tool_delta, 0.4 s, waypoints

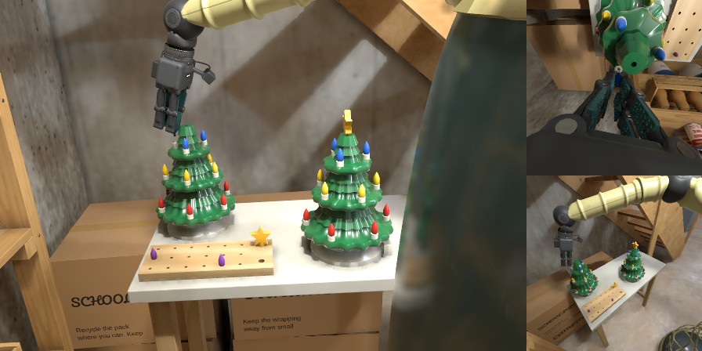R -232 245 1001, -30 95 8, -25 1 -97, 11. Base. Camera 504, -2 36 93, 100 6 0

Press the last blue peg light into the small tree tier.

R501499502500500500489 B500500500
